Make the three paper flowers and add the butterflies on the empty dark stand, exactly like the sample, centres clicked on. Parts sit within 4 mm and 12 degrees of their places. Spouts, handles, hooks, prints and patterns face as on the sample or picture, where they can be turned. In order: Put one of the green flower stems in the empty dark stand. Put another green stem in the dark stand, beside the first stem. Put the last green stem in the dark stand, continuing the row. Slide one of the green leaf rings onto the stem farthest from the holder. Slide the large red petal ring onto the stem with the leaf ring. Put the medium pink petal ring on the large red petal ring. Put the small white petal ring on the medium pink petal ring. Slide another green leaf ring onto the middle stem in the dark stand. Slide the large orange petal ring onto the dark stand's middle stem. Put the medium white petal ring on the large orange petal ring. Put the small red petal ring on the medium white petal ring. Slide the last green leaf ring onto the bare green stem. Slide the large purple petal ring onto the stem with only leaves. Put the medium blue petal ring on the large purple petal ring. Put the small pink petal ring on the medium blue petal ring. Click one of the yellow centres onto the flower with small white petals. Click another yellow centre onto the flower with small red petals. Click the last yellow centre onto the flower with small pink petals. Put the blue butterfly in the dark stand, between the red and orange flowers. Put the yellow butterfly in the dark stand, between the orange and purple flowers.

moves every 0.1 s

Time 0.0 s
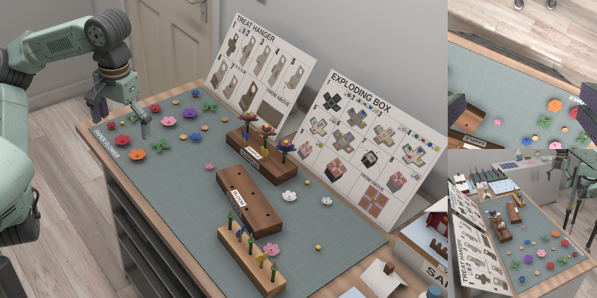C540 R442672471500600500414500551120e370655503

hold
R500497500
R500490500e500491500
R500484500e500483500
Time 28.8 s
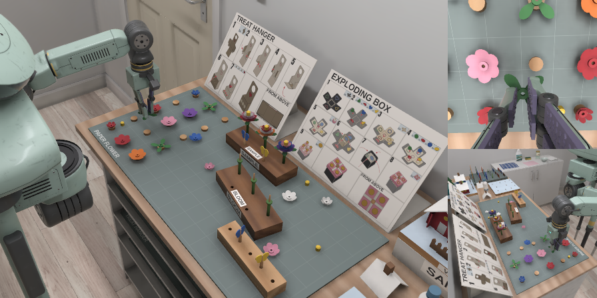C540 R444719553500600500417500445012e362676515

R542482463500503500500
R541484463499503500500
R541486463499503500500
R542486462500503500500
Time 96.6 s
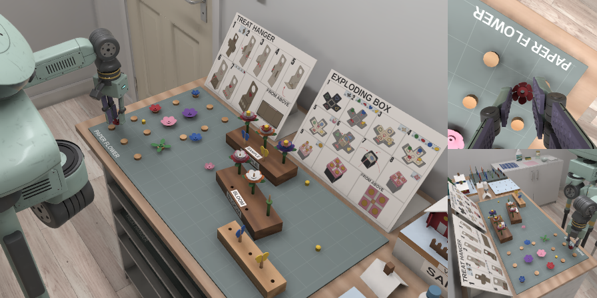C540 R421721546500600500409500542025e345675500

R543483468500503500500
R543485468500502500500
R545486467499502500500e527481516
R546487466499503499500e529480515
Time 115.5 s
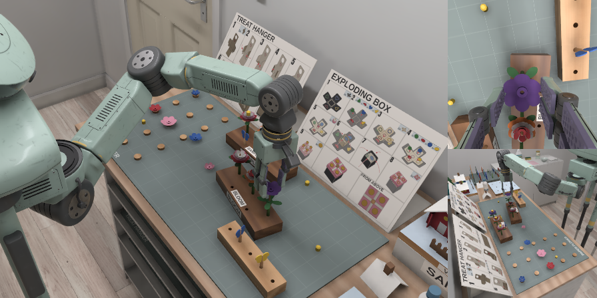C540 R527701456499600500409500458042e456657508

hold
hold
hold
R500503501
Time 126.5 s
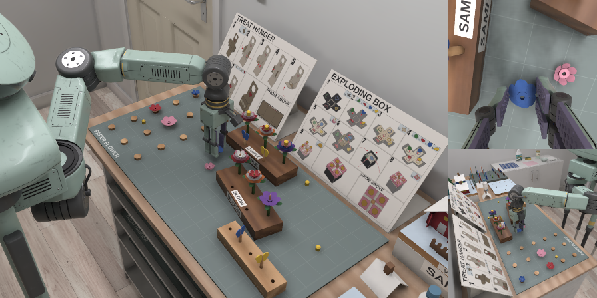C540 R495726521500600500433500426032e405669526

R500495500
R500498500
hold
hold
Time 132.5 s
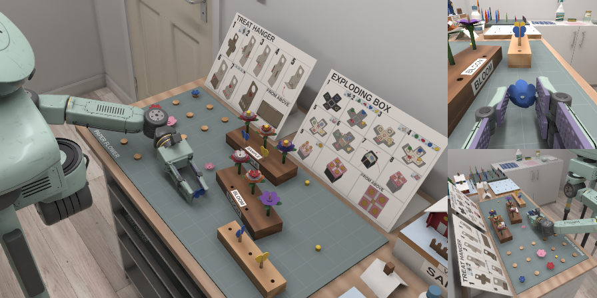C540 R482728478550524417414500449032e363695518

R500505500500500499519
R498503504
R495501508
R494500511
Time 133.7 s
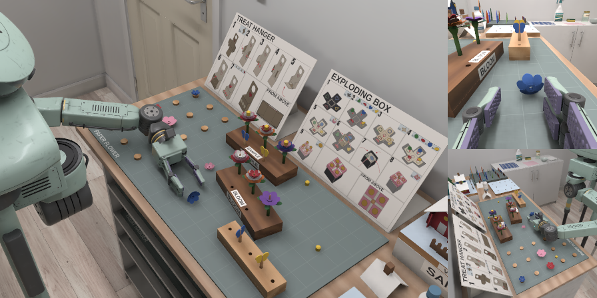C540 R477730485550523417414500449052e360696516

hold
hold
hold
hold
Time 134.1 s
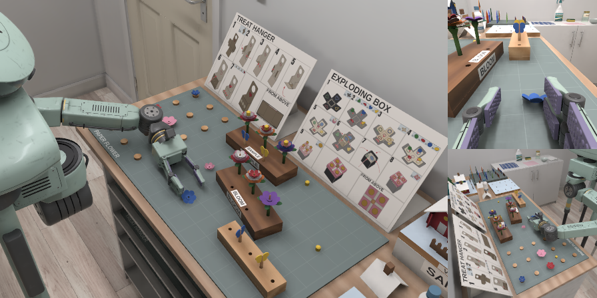C540 R477730485550523417414500449052e360696516

hold
R501501500
hold
hold
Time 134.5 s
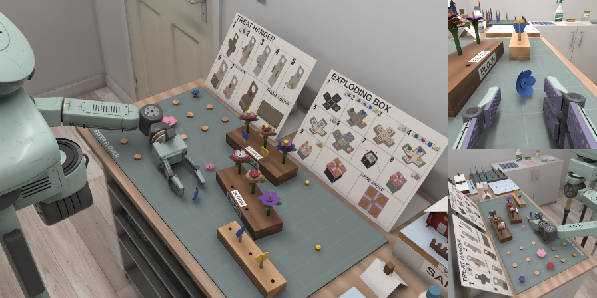C540 R477730485550523416414500449052e361696516

hold
hold
hold
hold
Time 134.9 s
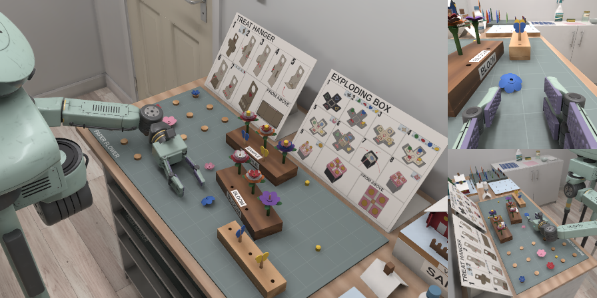C540 R477730485550523417414500449052e361696516

hold
hold
hold
hold
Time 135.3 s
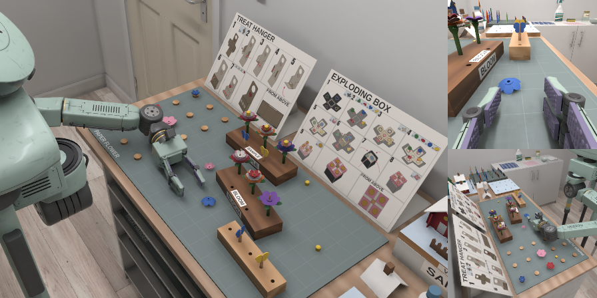C540 R477730485550523417414500449052e361696516

hold
hold
hold
hold
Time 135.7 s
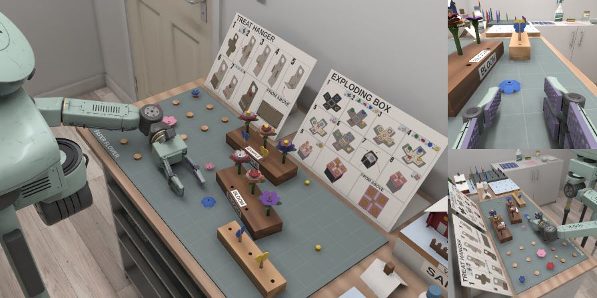C540 R477730485550523417414500449052e361696516

R500494500502500502500
R501489499506500504500e503474501
R503489496511500507500e506459501
R505492494515500509500e510454500
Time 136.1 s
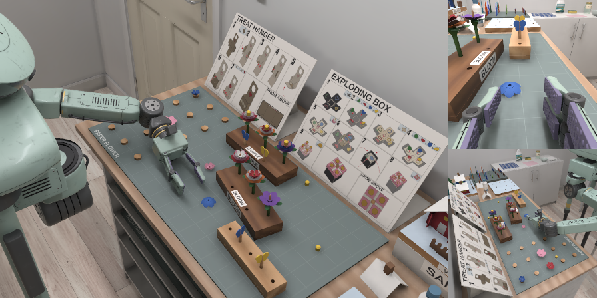C540 R478727484548533419414500449052e362687516

R507495493517500510500e512449498
R507496493516500509500e514454497
R504498495509500505500e505484499
R502499499503500502500e498518504
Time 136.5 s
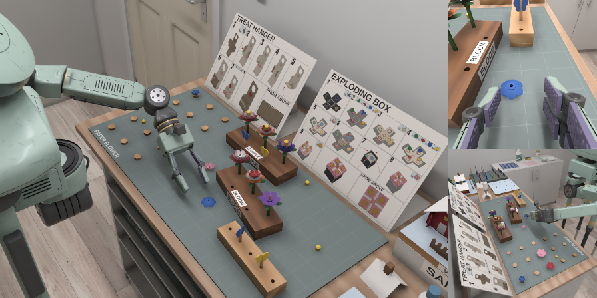C540 R480725482543554428414500449052e366671516

Re493538506
Re493542505
Re496543504
Re499542503
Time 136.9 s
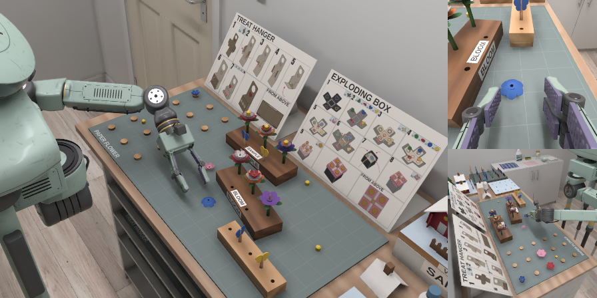C540 R480725482543554428414500449052e364688518

Re500543501
Re502545500
R500500499e505546499
Re508544498
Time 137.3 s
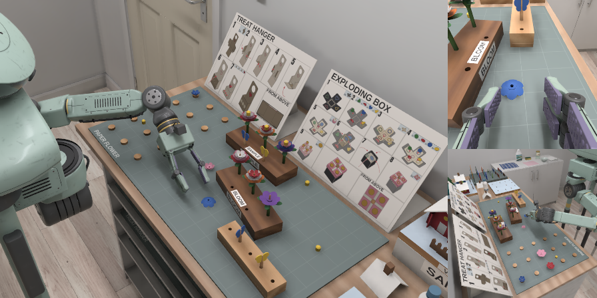C540 R480725482543554428414500449052e365706518

Re511544497
Re512545495
Re516544494
Re519543493
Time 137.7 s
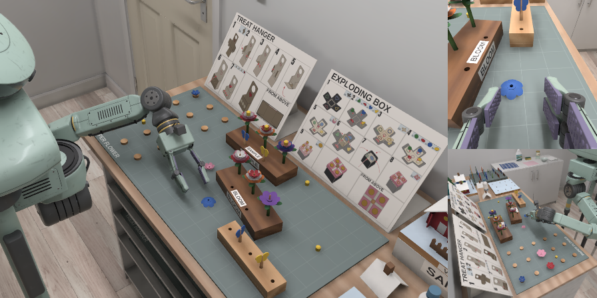C540 R480725482543554428414500449052e370724516

R500500500501500501493e520538493
R503499497506500503500e519514502
R506498494512500507500
R507498492516500510500
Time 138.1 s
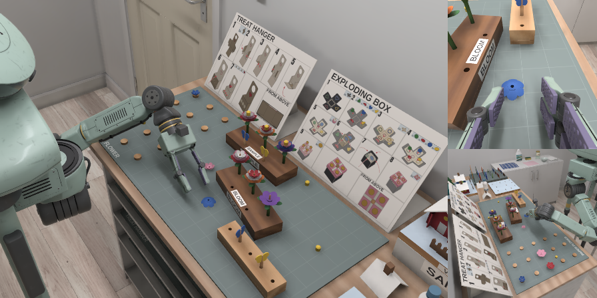C540 R481725481540562433414500448045e378730517

R508498492517500510500
R508498492517499510500
R508498493517499510500
R508498492517500510500
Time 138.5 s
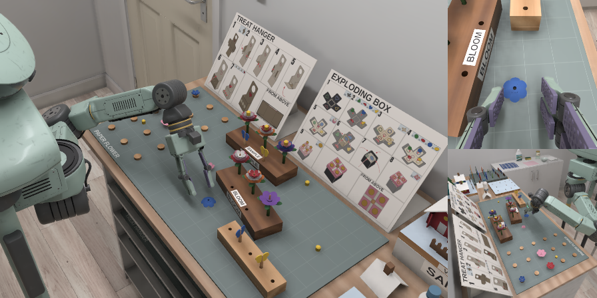C540 R485724478530582451415499448045e386711526

R508498492517500510500
R507499493517500510500
R508499493517500510500
R508499492517499510500
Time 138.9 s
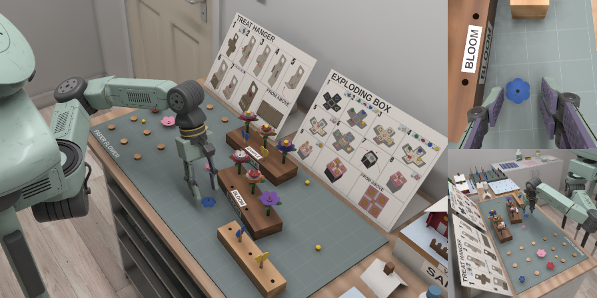C540 R488723475516595473415500448045e401691530

R508500492517499510500
R507501493516500509500
R506503494515500509500
R504503497510500506500
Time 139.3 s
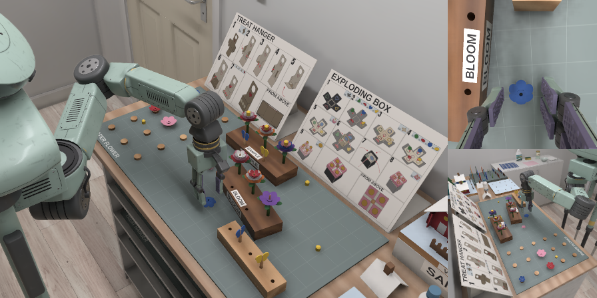C540 R491724472502600496415500447045e418674527

hold
hold
hold
R500506500
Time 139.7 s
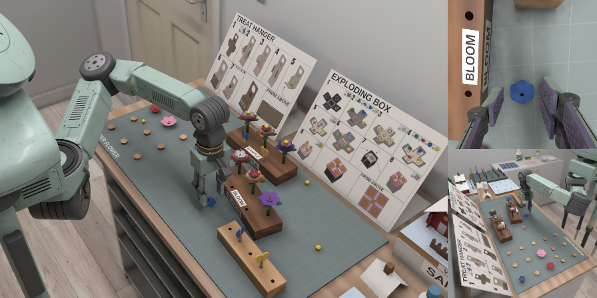C540 R492724471500600500415500447045e420672527

R500512500
R500516500
R500516500
R500513500
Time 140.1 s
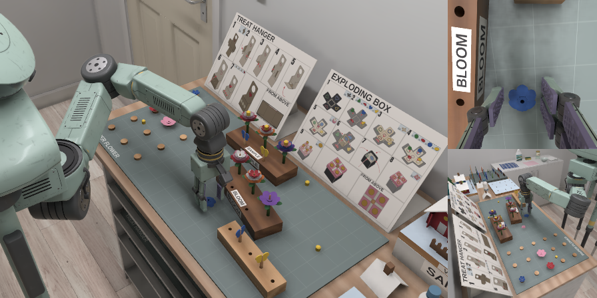C540 R492730471500600500415500447045e420674527

R500508500
hold
R500501500
R500500500500501500487
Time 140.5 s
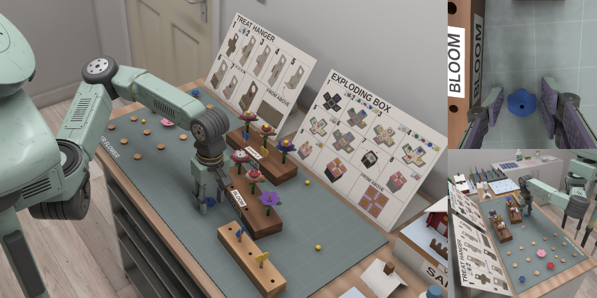C540 R492732471500600500415500447045e420675528

hold
R500500500500500500500
hold
hold
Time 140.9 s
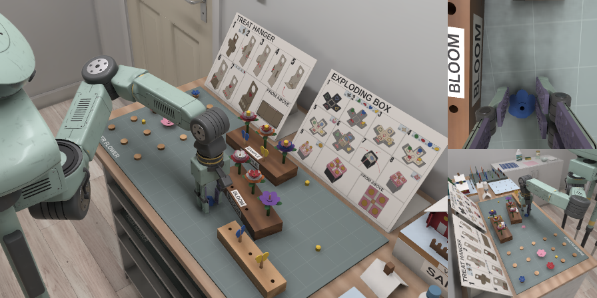C540 R492732471500600500415500448032e420675528

hold
hold
R500499501499500499500
R500498501497500498500
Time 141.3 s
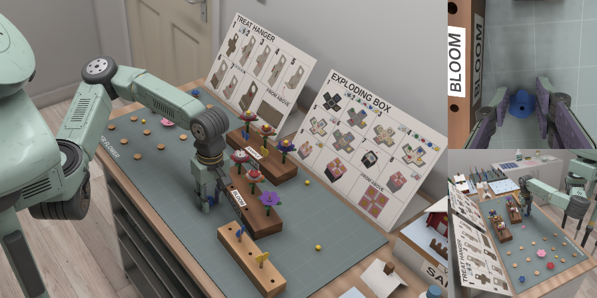C540 R492732472501600499415500447032e420676528

R499498501493500496500
R499497502490500494500
R498496503488500493500
R498496503486500492500
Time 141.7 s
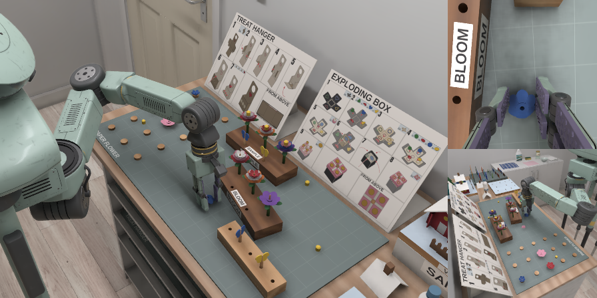C540 R491730472510598484415500448032e411683530

R498496503485500491500
R498496503484500490500
R497496504484500490500
R498496504484500490500
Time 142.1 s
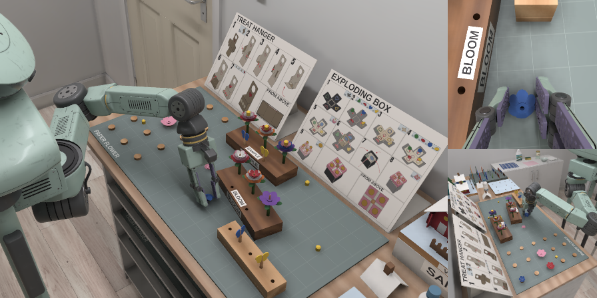C540 R490729474523590462415500447032e397698530

R498497504485500491500
R498498504487500492500
R498499503489500494500
R499499503492500495500
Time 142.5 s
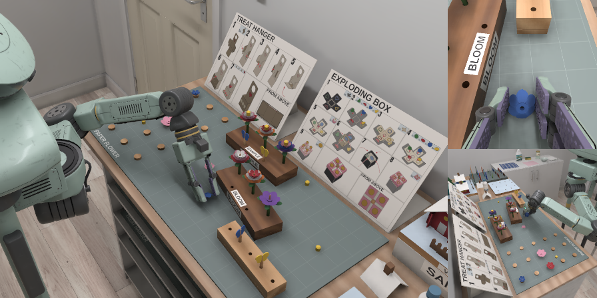C540 R489728475533578447415500447032e388712526

hold
R500500501499500499500
hold
hold
Re497493501
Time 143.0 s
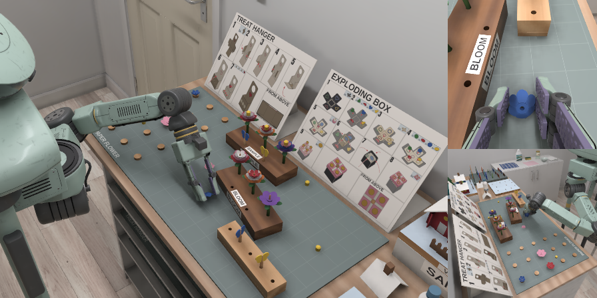C540 R489728476534577446415500447032e386715525

R499500499e492477502
Re488461502
Re488455501
R500500501e489453500
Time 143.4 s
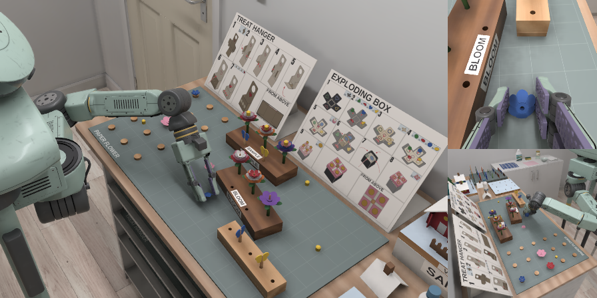C540 R489728475534577446415500448032e382702526

R500501501499500500500e491452497
Re493453495
R500499500e496457494
Re498457493
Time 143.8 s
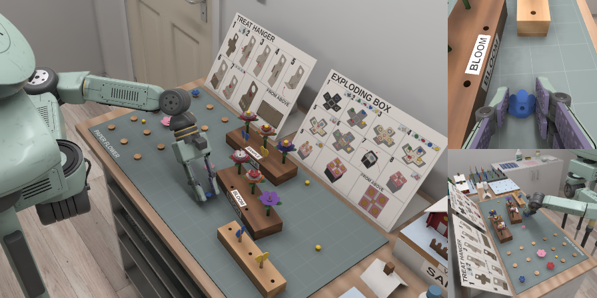C540 R489728476534576445415500448032e379683524

Re500458491
Re501458489
Re503461488
Re505465488
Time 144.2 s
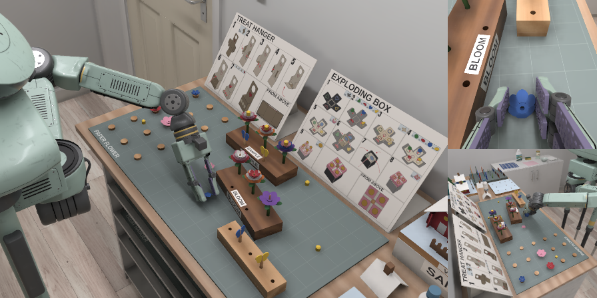C540 R489728476534576445415500448032e380666520

hold
hold
hold
R499500501498500498500
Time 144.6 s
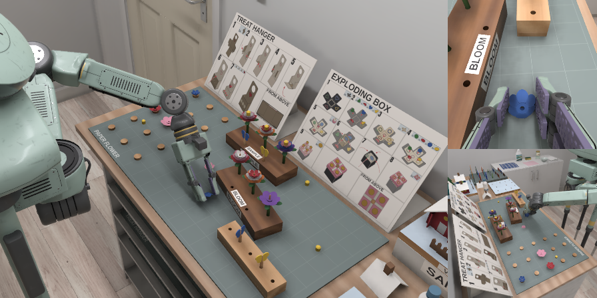C540 R489728476534576445415500448032e381661518

R499499502495500497500e490520505
R498499503492500495500e485537508
R498499504489500493500
R498499505487500492500
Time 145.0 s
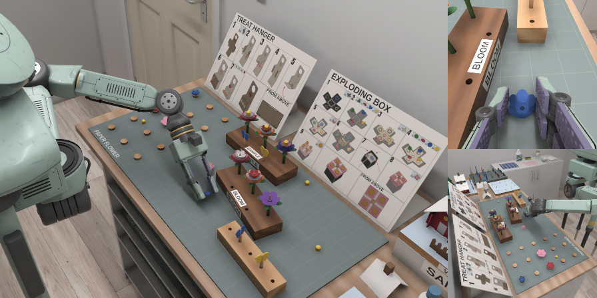C540 R488727477540565436415500447032e375673521

R498499505486500492500
R497500504486500492500
R497500505486500491500
R498500505486500492500
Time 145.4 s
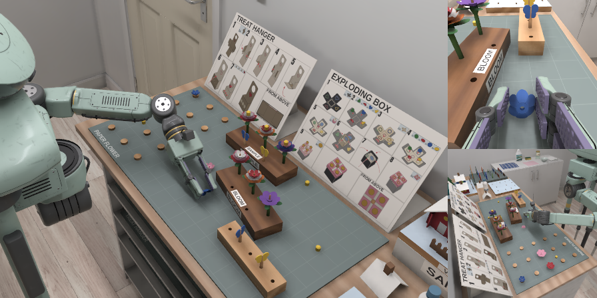C540 R487727479547546424415501447032e368692521

R498501504487500493500
R498501503488500493500
R498501503490500493500
R498502503492500495500
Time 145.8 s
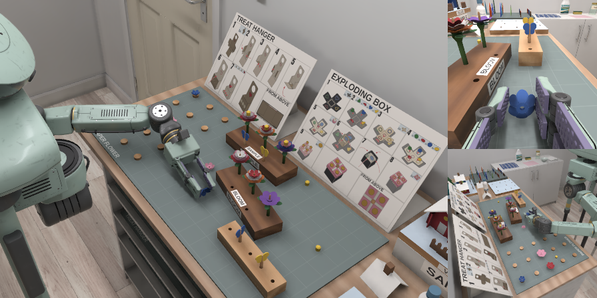C540 R486727480551528418415500447032e366708518

R499502502493500496500
R500501501
R499502501
R499501501
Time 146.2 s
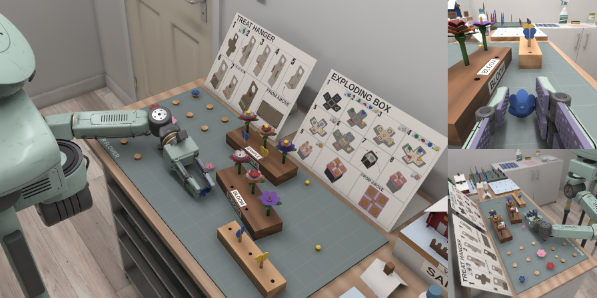C540 R486728481551523417415500447032e365713517

R498501502
R498500503
R498500504
R498500505
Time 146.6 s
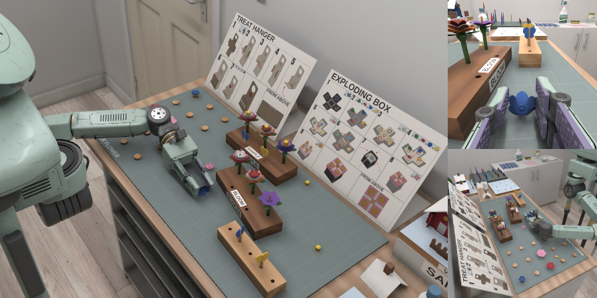C540 R485728482551523417415500447032e365713516

R498501504
R498501502
hold
hold
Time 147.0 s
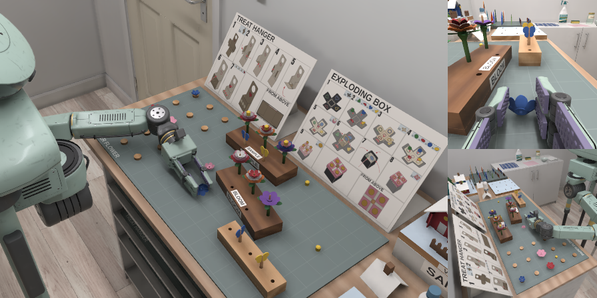C540 R484728483551523417415500447032e364713516

hold
R500500502
R499501503
R498501503
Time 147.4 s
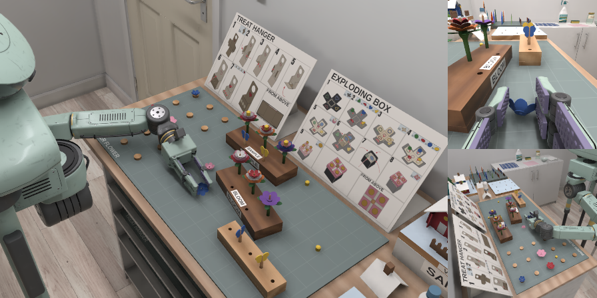C540 R484729484551523417415500447032e364714516

R498502503
R498502503
R498502503
R498502503e500498500
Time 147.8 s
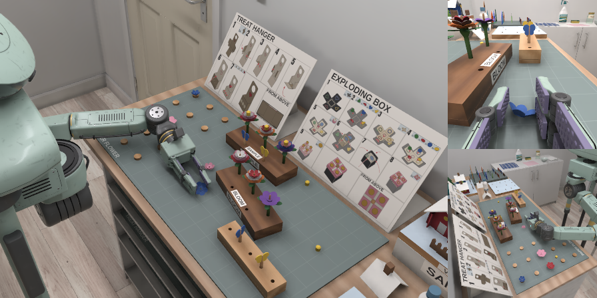C540 R483729485551523417415500447032e364714516

R499502502e499498500
Re501498501
hold
R500500501
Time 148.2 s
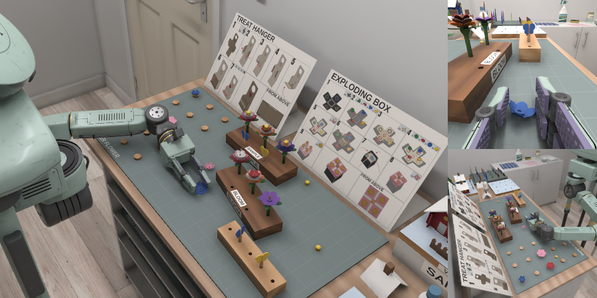C540 R483730486551523417415500447032e364713516

hold
hold
hold
hold
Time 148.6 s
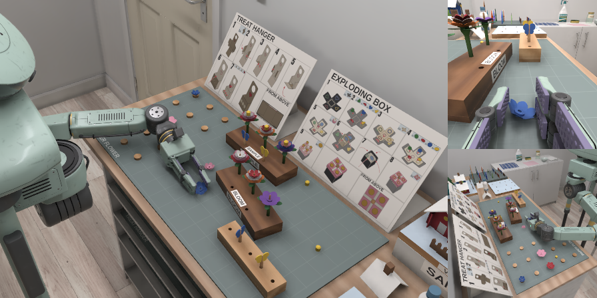C540 R483730486551523417415500447032e363713516

R500500500500500500504
hold
hold
hold
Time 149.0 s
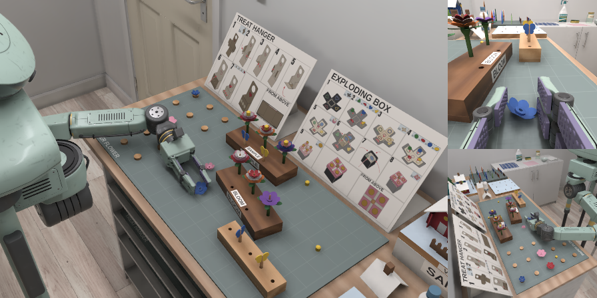C540 R483730486551523417415500447036e363713516

R500500500500500500504
hold
hold
hold
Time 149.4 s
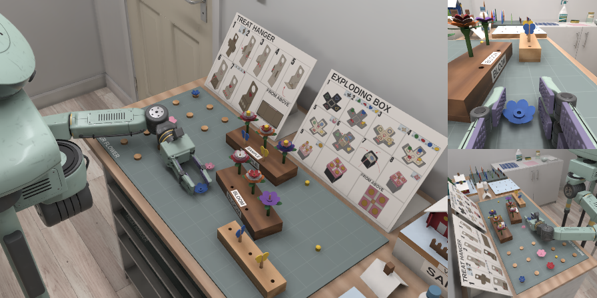C540 R483730486551523417415500447040e363713516

R500500500500500500504
hold
hold
hold
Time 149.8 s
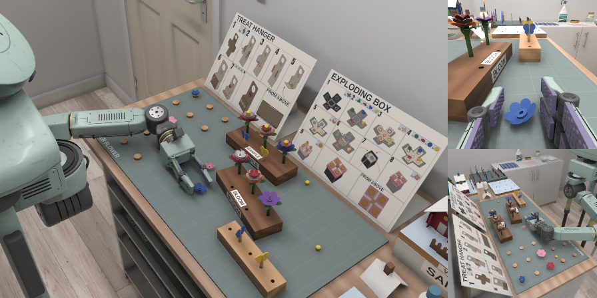C540 R483730486551523417415500447044e363713516

R500500500500500500508
hold
hold
hold
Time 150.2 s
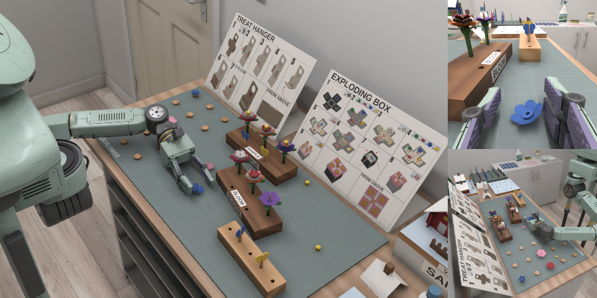C540 R483730486551523417415500447052e363713516

hold
hold
hold
hold
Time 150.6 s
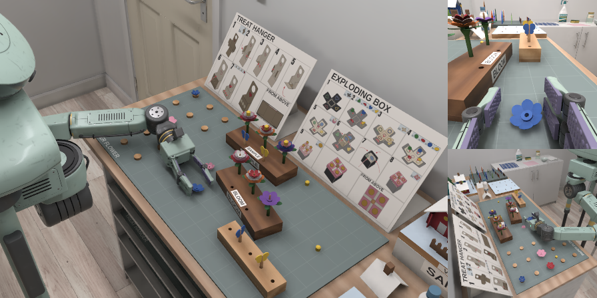C540 R483730486551523417415500447052e363713516

hold
hold
hold
hold
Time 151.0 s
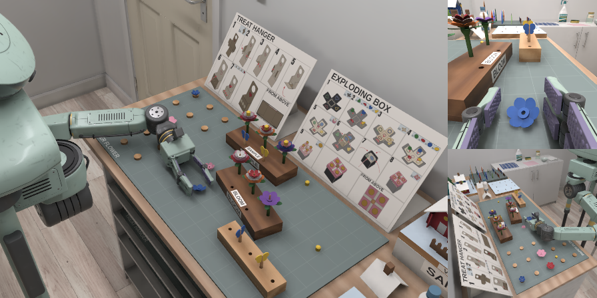C540 R483730486551523417415500447052e363713516

hold
hold
hold
hold
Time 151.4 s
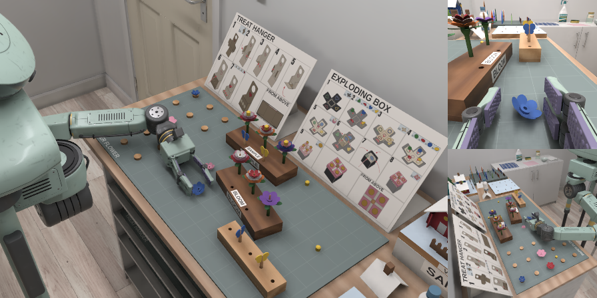C540 R483730486551523417415500447052e363713516

hold
hold
hold
hold
